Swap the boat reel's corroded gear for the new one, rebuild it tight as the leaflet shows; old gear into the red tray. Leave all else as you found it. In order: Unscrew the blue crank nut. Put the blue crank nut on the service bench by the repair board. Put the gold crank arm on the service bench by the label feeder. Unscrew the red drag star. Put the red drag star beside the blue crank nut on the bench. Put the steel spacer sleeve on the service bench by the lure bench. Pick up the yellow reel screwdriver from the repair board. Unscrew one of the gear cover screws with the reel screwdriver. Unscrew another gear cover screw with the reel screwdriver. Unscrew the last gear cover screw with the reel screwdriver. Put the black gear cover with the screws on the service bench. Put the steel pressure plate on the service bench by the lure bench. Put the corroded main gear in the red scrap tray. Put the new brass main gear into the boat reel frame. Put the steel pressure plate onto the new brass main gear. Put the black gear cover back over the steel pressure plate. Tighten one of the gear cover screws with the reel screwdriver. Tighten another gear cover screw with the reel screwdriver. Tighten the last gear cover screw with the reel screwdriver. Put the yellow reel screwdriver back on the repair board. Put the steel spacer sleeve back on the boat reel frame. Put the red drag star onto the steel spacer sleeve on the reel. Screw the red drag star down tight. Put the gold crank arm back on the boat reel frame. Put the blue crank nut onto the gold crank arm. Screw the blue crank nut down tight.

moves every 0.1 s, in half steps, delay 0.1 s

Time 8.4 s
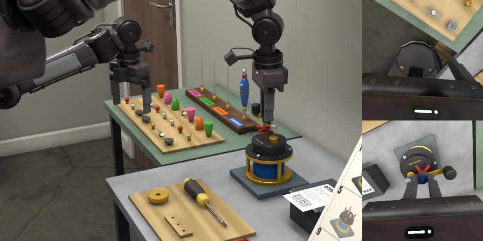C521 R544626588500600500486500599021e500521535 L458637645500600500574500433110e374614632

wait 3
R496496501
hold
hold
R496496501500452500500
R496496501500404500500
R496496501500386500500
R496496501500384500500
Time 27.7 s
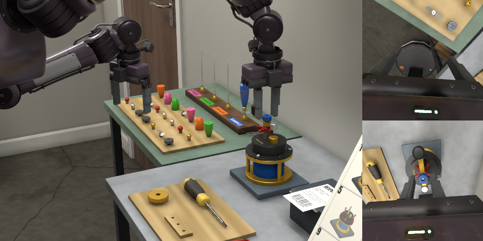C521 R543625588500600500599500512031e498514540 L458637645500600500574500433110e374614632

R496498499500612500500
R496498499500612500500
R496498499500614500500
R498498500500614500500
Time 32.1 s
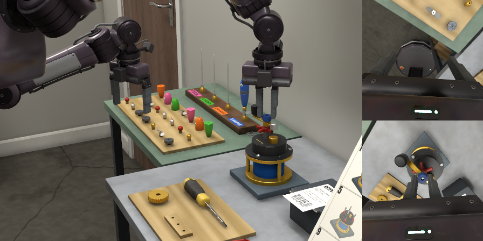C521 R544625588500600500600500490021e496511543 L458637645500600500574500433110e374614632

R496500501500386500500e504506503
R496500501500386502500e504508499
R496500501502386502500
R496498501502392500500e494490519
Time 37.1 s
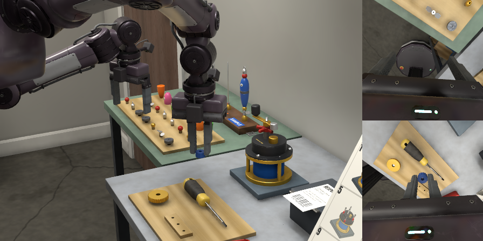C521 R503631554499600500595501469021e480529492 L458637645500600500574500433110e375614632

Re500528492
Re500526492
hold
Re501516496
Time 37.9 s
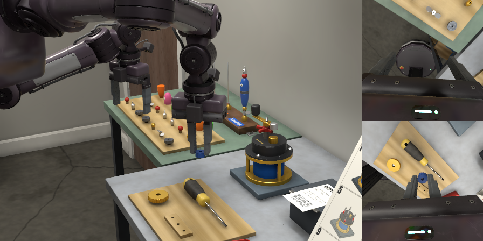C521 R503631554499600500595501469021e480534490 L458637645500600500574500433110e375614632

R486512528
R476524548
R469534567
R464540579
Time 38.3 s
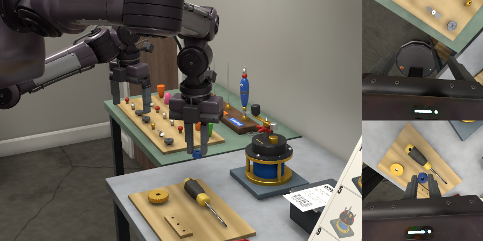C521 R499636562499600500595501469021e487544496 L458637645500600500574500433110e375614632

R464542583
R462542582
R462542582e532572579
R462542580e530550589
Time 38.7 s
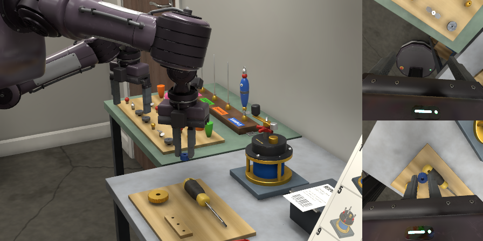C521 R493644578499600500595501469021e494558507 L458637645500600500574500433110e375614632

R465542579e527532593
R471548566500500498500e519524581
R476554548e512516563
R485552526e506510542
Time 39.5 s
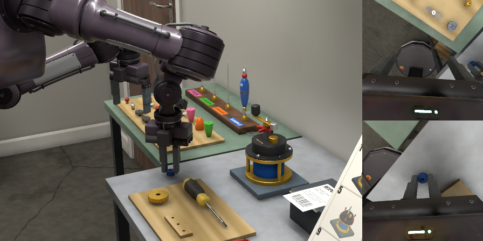C521 R484665598500600499595500468021e500569532 L458637645500600500574500433110e375614632

R496500501
hold
hold
hold
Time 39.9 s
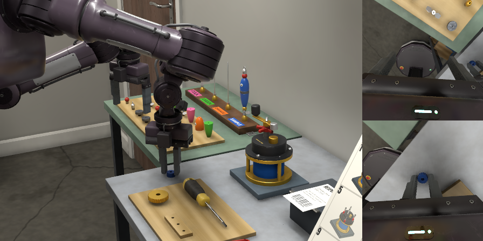C521 R484665598500600499595500469030e500569532 L458637645500600500574500433110e375614632

hold
hold
R498488500
R498480500
R500476500500498500500
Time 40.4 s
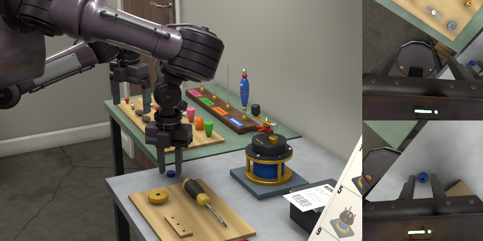C521 R484664598500600499595500469033e500569532 L458637645500600500574500433110e375614632

R504472499
R517456495500492498500
R534438494500484498504e510454490
R549426491500480500500e512434488
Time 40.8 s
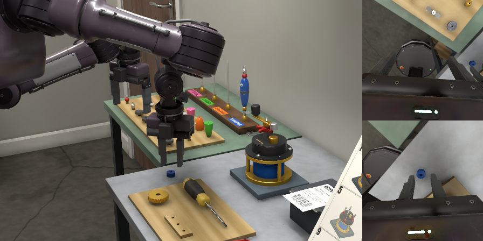C521 R487656597500600500596500473033e501563529 L458637645500600500574500433110e375614632

R559420489500476500500e509430487
R563418488500474500500e505434487
R563420490500474500500e502440488
R561420489498474500500e500448488
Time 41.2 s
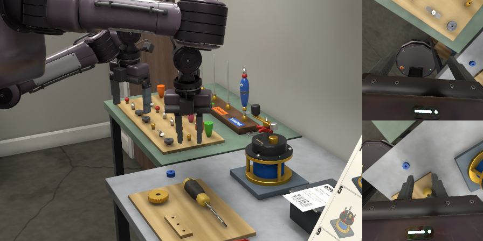C521 R499641596500600500599500489037e502551526 L458637645500600500574500433110e375614632

R563420490498474500500e498446491
R565426488500474500500e496450497
R570432487500474500500e496454499
R578452485500472500500e498454512
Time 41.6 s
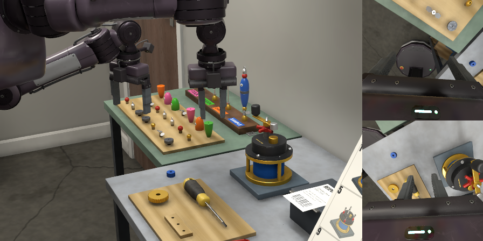C521 R516622593500600500599500511037e501537523 L458637645500600500574500433110e375614632

R589470484500472498500e501470518
R592480485500474498500
R589488484498478500500
R565494488498484500500
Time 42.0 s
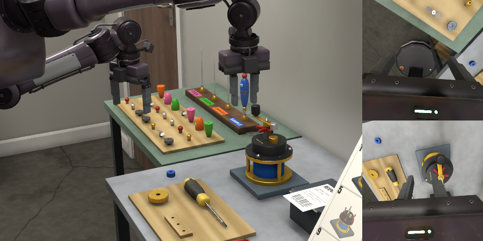C521 R535616589500600500595500531037e502533527 L458637645500600500574500433110e375614632

R538494493500488498500
R515494497
hold
R496498499
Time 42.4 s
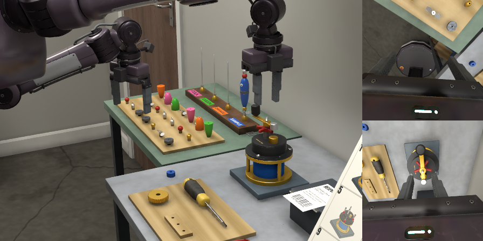C521 R544615588500600500593500538037e502532528 L458637645500600500574500433110e374614632

hold
hold
hold
R496506501496500499500
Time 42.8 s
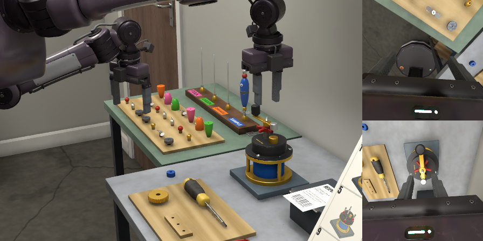C521 R544615588500600500593500538037e502532528 L458637645500600500574500433110e374614632

R496516501494500497500
R496532501493500497500
R496544501493500497500
R498548500
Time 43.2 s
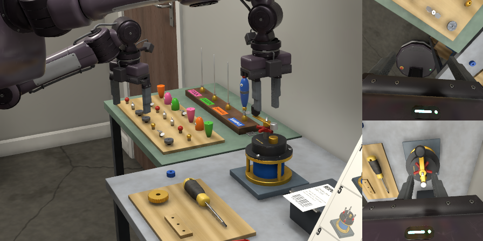C521 R543622588502600495593500538037e503534532 L458637645500600500574500433110e374614632

R499542496
R497526495
R496512497
hold
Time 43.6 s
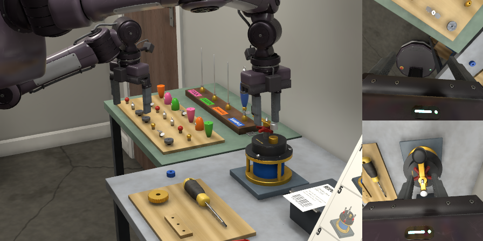C521 R544629588502600494593500538037e503536533 L458637645500600500574500433110e374614632

hold
R498498502500500500463
hold
R496498499
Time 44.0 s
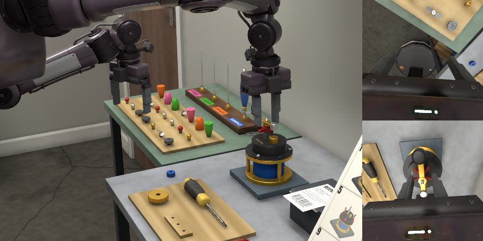C521 R544629588502600494593500537030e504536533 L458637645500600500574500433110e374614632

hold
hold
hold
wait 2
R496494499506500501500
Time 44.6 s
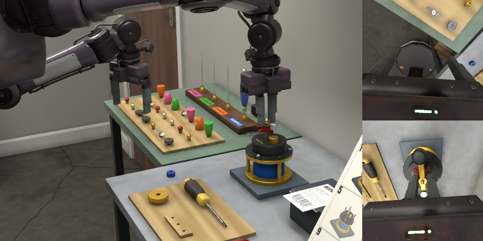C521 R544629588502600494593500538017e504536533 L458637645500600500574500433110e374614632

R498492500511500504500
R498486500
R496480499
R496472499
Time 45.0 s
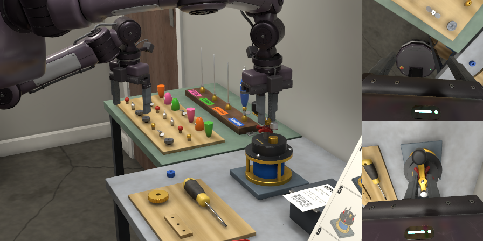C521 R544628588500600500593500538017e503537530 L458637645500600500574500433110e374614632

R498468500
R496468499502500500500
R496470497502504500500
R496468487500514500500e497488495
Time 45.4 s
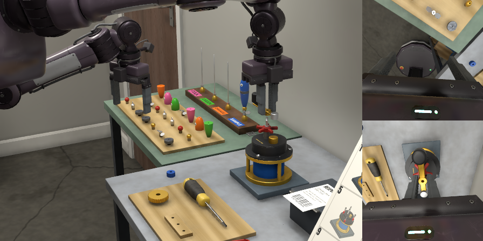C521 R544621588500600500593500536017e502535528 L458637645500600500574500433110e374614632

R499468473500530500500e495490485
R502478449502558502500e491504464
R504494427502584502500e487514451
R504504415502596502500
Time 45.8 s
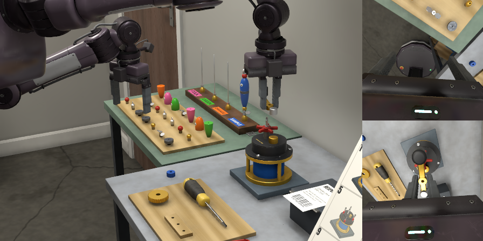C521 R545617577499600501600501495017e500535520 L458637645500600500574500433110e374614632

R505508411502602502500
R504510413501604504500e476516446
R500512416501604504500e475512452
R489520431501604504500e473522452
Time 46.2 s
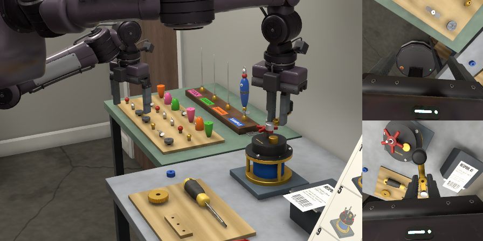C521 R546620558498600504567504426017e494540506 L458637645500600500574500433110e374614632

R474536444501604506500
R463554460503604507500
R455564471501602506500
R452570476500602508500e475518469
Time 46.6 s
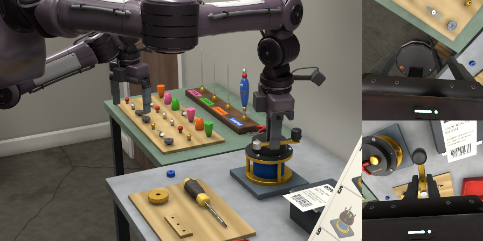C521 R539631549497600507495507400017e487548496 L458637645500600500574500433110e374614632

R455572481500604508500e480506478 Le502496498
R464576485500604510500
R476580489500602510500
R491580496500588508500
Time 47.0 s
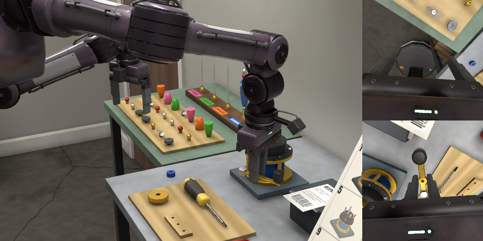C521 R532648545496599509426503433017e484549494 L458637645500600500574500433110e374614632

R496580499498568508500
R498566500499540504500
R496550499500516500500e519504528
R496530499500506500500e511506518
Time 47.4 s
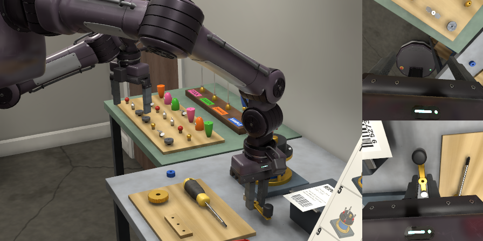C521 R532663545495599510408500461017e489548499 L458637645500600500574500433110e374614632

R496512501500502500519e508506512
R498502502e504502509
Re503500507
hold
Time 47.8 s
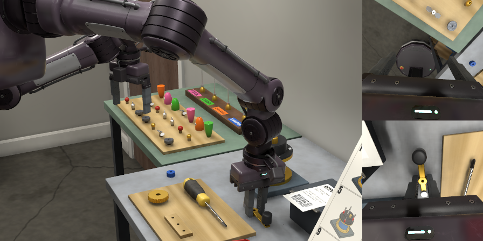C521 R531666545495599510407500463030e490549501 L458637645500600500574500433110e375615632

hold
hold
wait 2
R496484499
R496468499
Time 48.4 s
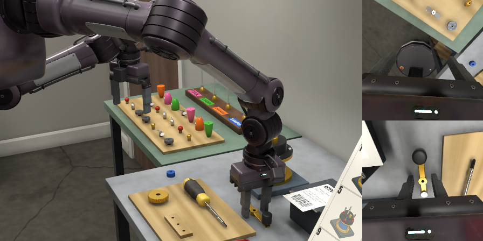C521 R531666545495599510407499463036e490549500 L458637645500600500574500433110e375615632

R498452500
R498446500
R498454500500502500500
R498464502500506500500
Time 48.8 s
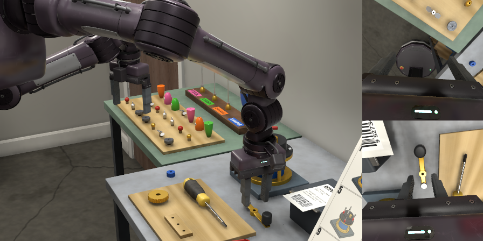C521 R531656545496599510407500463036e486549495 L458637645500600500574500433110e375615632

R500454510500522502500
R504432519500542502534
R506416530497560504500
R507412538497572506500
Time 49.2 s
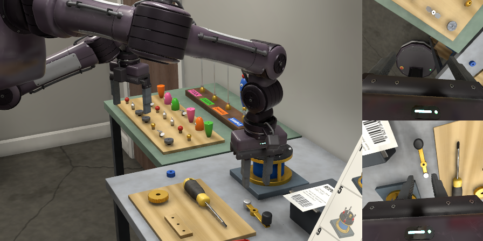C521 R532646547497599511402499479036e484549493 L458637645500600500574500433110e375615632

R508412544497576506500
R510416545495574505500
R510438543495562503500
R509460540497550504500
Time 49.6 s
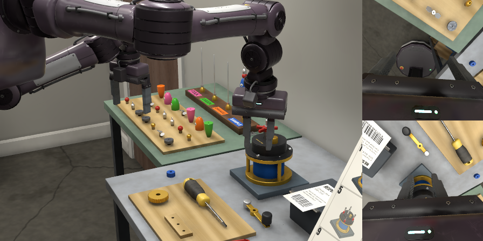C521 R535628556499600510406496534036e487547496 L458637645500600500574500433110e375615632

R507472540497544504500
R511474549495548503500e533472549 Le504498503
R517476570493562503500e543460573
R524474586493572503500e545456592
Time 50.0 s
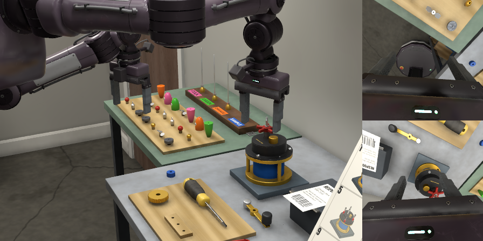C521 R537621566499600507425495566070e493544504 L458637645500600500574500433110e375615632

R518482589493572503500e541460604
R516484576494562501500e529464593
R511488551496544501500
R505490525498526500500
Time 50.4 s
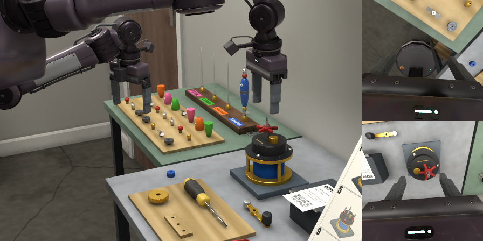C521 R543616586500600501471499596070e502534527 L458637646500600500574500433110e375615632

R498494508
R496496501500502500500
hold
hold
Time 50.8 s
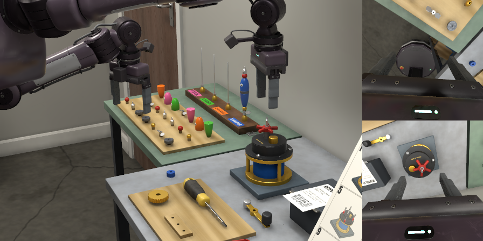C521 R543616588500600500479500598070e502533529 L458637645500600500574500433110e375615632

R496498499500506498500
R492500498500510498500
R488512498500514500500
R486526497500516500500
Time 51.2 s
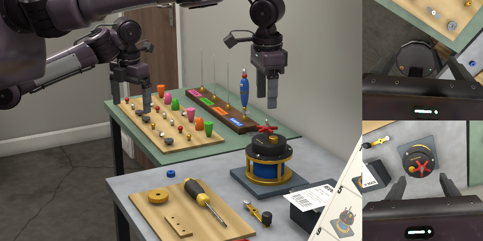C521 R543616588500600500483500599070e502534528 L458637645500600500574500433110e375615632

R490544498500512500500
R494558499
R496556499
R496546499
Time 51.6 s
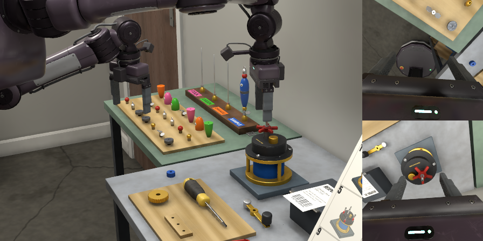C521 R542627588500600500491500600070e503538528 L458637645500600500574500433110e375615632

R496530499
R496514499
hold
R498498500
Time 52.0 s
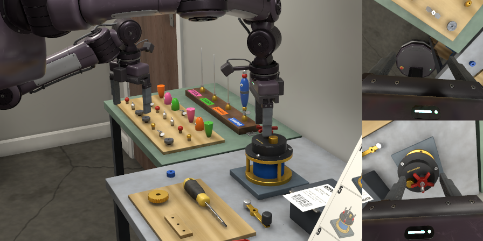C521 R541633588500600500491500600070e503540529 L458637645500600500574500433110e375615632

R498498500500500500460
R496498499500500500460
R496498499500500500460
hold
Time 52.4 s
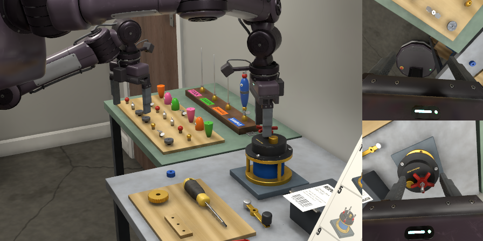C521 R541633588500600500491500600067e503540529 L458637645500600500574500433110e375615632

R498498500500500498460
R496498499500500498460
R496498501500500500490
R496498501500500500490
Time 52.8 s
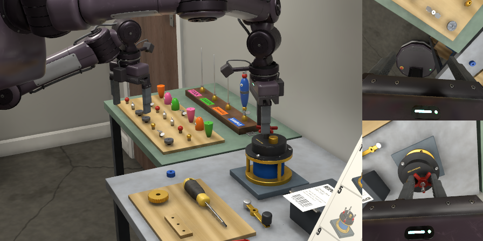C521 R542633587500600500492500600033e503540529 L458637645500600500574500433110e375615632

R496498501500500500490
R496498501500498500490
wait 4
R496498501500482500500e501492506
R496498499500464500500
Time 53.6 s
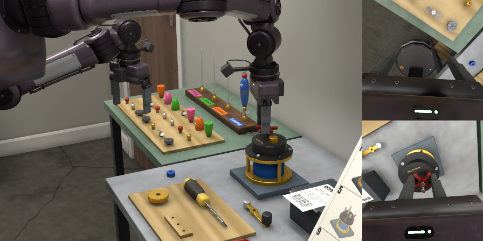C521 R542633587500600500490500599033e503539529 L458637645500600500574500433110e375615632

R496498499500448500500
R498498498500434500500
R498498498500412500500
R501498496500394500500e500484510
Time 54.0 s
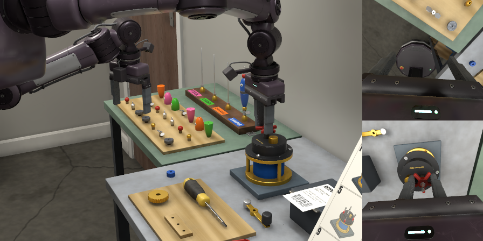C521 R542633586500600500450500586033e503538529 L458637645500600500574500433110e375615632

R503498496500388500500
R502498498500386500500e502500511
R504498501500386500500
R504498501500386500500
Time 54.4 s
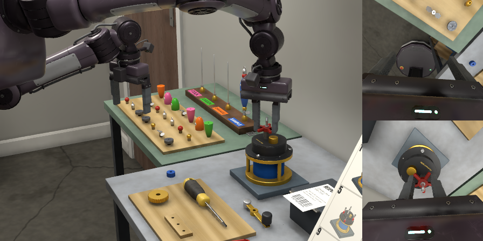C521 R543633586500600500402500520033e503536529 L458637645500600500574500433110e375615632

R504498503500386500500e503500515
R503496505500384500500
R503496507500386500500e503504515
R500496508500386500500
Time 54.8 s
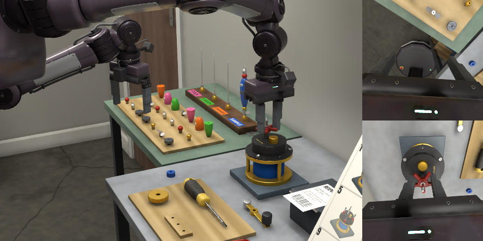C521 R545633586500600500422500438033e503536531 L458637645500600500574500433110e375615632

R500496508500386500500
R498496510500386500500e503500517
R496496509500388500500e503506515
R496496509500388500500e503504515
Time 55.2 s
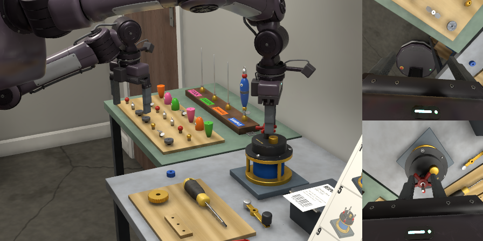C521 R546633587500600500496500400033e503536533 L458637645500600500574500433110e375615632

R494496509500386500500
R492496509500386500500e502500513
R490496508500386500500
R491496506500386500500
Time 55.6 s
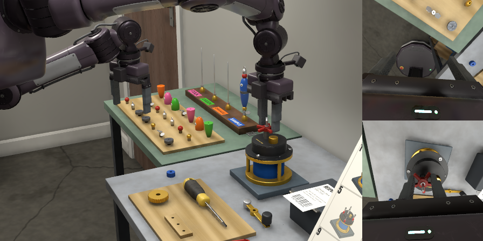C521 R545633589500600500566500424033e503536534 L458637645500600500574500433110e375615632

R489496506500388500500e501502504
R489496504500388500500e502506502
R487496502500386500500e501504504
R488496500500386500500
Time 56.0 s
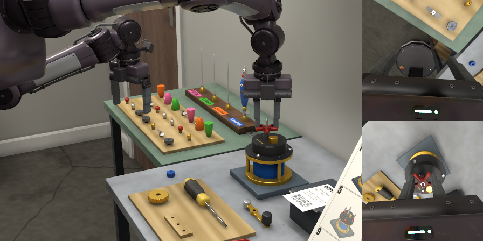C521 R543633589500600500599500511033e503536533 L458637645500600500574500433110e375615632

R490496498500386500500
R490496498500394500500
R492496498500434500500
hold
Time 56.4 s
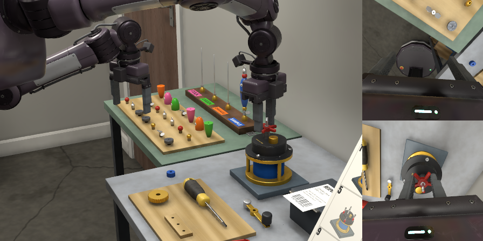C521 R542633589500600500562500579033e503534532 L458637645500600500574500433110e375615632

R495496503500496500500
hold
hold
R495496503500502500535
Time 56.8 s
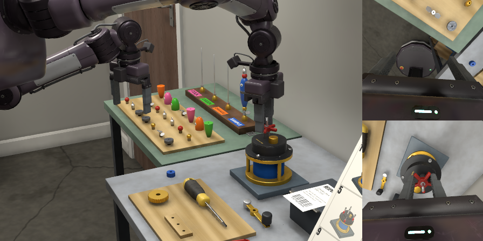C521 R542633589500600500559500581033e503534532 L458637645500600500574500433110e375615632

hold
hold
hold
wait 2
R497500495500500500500
